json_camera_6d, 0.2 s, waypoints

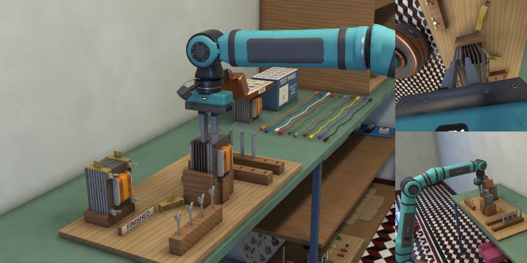R 30 16 1388, 3 95 31, -86 -14 49, 18. Base. Camera 653, -3 -95 -31
{"arm": {"position": [0.030, 0.016, 1.388], "rotation": [-0.513, 0.278, -0.812, -0.858, -0.137, 0.495], "gripper": 0.018}, "base": [0.000, 0.000, 0.000]}

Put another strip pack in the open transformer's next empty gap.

{"arm": {"position": [0.030, 0.014, 1.388], "rotation": [-0.513, 0.277, -0.813, -0.858, -0.137, 0.495], "gripper": 0.018}, "base": [0.000, 0.000, 0.000]}
